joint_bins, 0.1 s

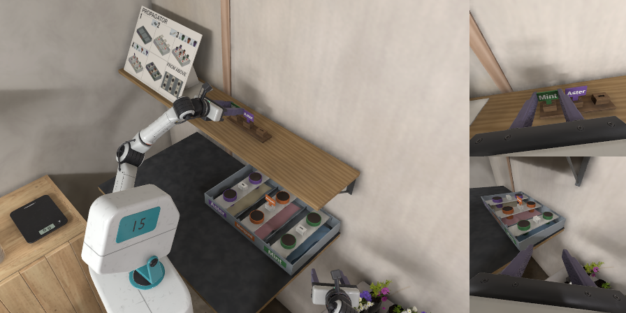R joints 120 71 -108 98 -53 49 -32, 566 -253 1017, 52 63 -57, 77 -64 0, 76. L joints 125 48 -76 77 -114 81 33, 639 366 1293, 89 13 -43, 14 -99 0, 51. Torso joints 240. Base. Camera -77 -660 2153, 43 61 -66, 82 -57 -1

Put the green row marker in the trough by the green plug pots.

128 128 128 128 128 128 128 151 129 127 129 126 128 129 130 94 128 128 128 128
